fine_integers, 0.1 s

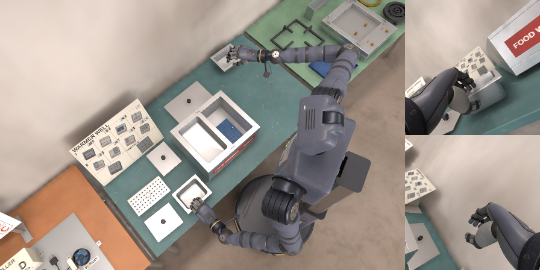R 538 -390 342, 64 15 -75, 71 24 66, 24, tips 15 28 124, 21 66 125, 4 66 125, -12 67 121, -27 69 109. L 395 266 65, 66 -26 -71, -66 25 -70, 30, tips 15 -24 124, 21 -69 125, 4 -69 125, -12 -69 122, -28 -72 109. Base. Camera 157 508 1737, 22 -32 -92, -89 -46 -5
53798,-39030,34163,15284,20716,7395,2358,1485,2764,12384,2059,6629,12523,428,6614,12471,-1225,6661,12119,-2707,6909,10893,39548,26568,6468,-14518,21151,-8750,3049,1498,-2376,12387,2104,-6949,12526,421,-6902,12524,-1249,-6898,12199,-2760,-7244,10942,0,0,0

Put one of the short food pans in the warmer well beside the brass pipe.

53759,-39042,34173,15282,20715,7399,2373,1461,2690,12386,2041,6630,12533,431,6608,12474,-1223,6666,12116,-2714,6923,10895,40024,26365,5860,-14519,21158,-8727,2368,1498,-2676,12387,2104,-6449,12526,421,-6402,12524,-1249,-6298,12199,-2760,-6744,10942,0,-1,-5
